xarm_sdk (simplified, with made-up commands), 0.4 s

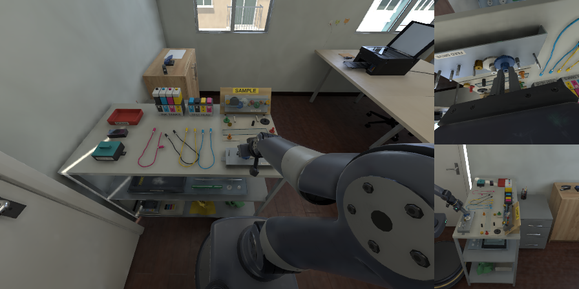R 411 22 79, 54 8 -84, -15 99 0, 11. Base. Head 0 50. Camera 17 153 594, 64 0 -77, 0 -100 0
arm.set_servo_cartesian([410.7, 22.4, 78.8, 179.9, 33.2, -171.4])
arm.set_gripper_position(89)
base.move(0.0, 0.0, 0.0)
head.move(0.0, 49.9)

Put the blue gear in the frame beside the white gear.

arm.set_servo_cartesian([411.0, 22.5, 69.8, 180.0, 33.2, -171.4])
arm.set_gripper_position(1)
base.move(-0.1, 0.0, 0.0)
